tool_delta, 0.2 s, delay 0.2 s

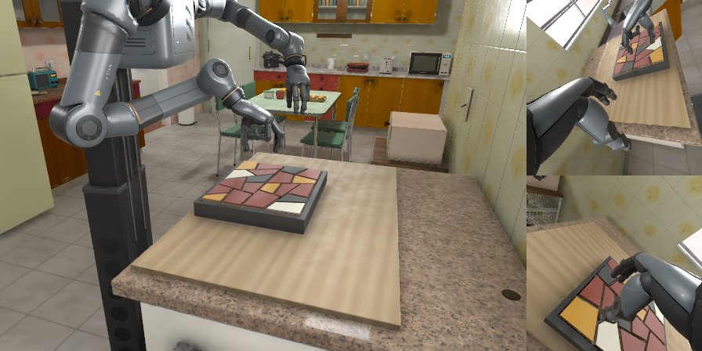R -1 296 981, 8 100 0, 99 -8 -15, 66, tips 16 6 124, 27 88 125, 6 88 125, -13 40 67. L 108 238 1252, 0 100 0, -27 0 96, 80, tips 17 2 124, 28 -95 125, 6 -95 125, -13 -40 66. Base. Camera 414, 1 36 93, 100 -2 0

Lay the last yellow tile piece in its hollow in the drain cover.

R453587458503501476514t500492500i500507500m500507500r500500500 L499499500500500500499t501500500i500501500m500500500r500500500 B500500500
